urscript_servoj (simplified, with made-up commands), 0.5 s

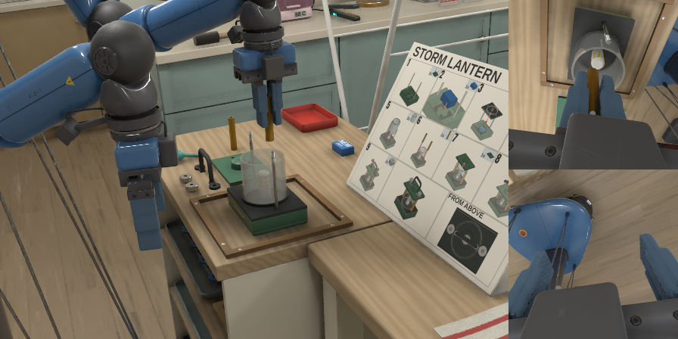R joints 27 -13 128 0 -114 -27, 312 -335 160, 1 0 -100, 0 -100 0, 94. L joints -34 27 84 0 -110 -41, 503 -69 192, 0 0 -100, -97 -25 0, 14. Torso joints 841. Base. Camera 404 -1068 539, 6 91 -40, 99 -10 -8
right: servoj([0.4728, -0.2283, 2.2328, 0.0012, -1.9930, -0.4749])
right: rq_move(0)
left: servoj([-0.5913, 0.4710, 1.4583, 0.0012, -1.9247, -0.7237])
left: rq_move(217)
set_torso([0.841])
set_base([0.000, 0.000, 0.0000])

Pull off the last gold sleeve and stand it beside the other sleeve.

left: servoj([-0.3672, 0.2990, 1.6773, -0.0003, -1.9743, -0.9480])
left: rq_move(255)
set_base([0.000, 0.000, -0.0001])
